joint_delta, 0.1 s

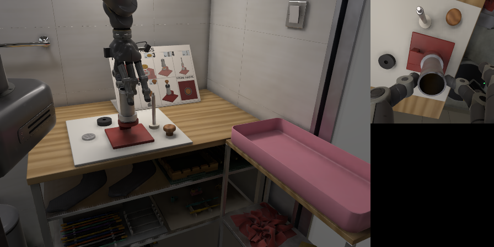R joints -4 43 -22 96 7 52 102, 628 -124 192, 0 0 -100, -80 -59 0, 43, tips 0 -35 175, 30 95 177, 0 32 178, -30 95 176. Torso joints 881. Base. Camera -340 -330 497, 92 0 -40, 1 -100 2

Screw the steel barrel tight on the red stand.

R448517427501566520729485t500521494i500500500m500469489r500500500
